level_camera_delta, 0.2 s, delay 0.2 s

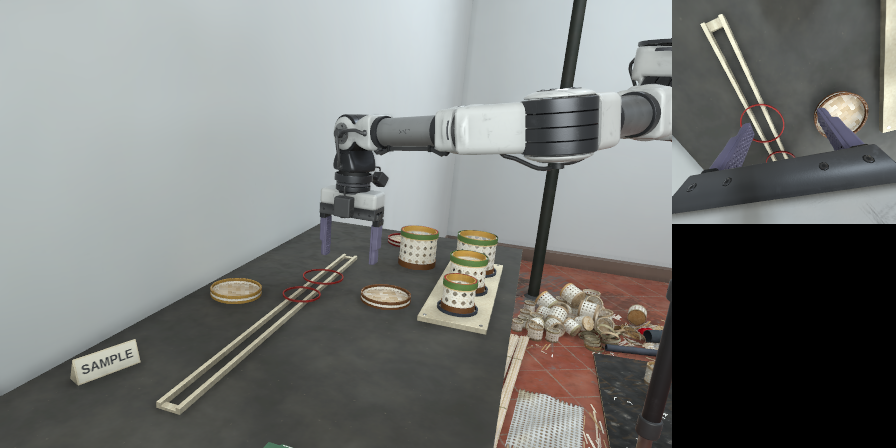R 41 296 933, 0 100 0, 89 0 -45, 89. Base. Camera 357, 1 25 97, 100 -5 0

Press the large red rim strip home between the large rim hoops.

R455521504500500501500 B500500500
